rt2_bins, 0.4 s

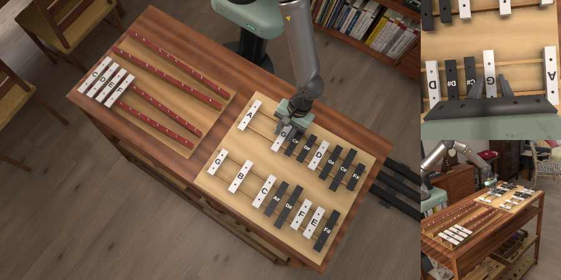R 453 449 886, 34 2 -94, 4 -100 0, 35. Base. Camera 900 503 1942, -26 -21 -94, -59 81 -2

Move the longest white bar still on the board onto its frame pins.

0 128 128 128 128 126 128 225 128 128 128
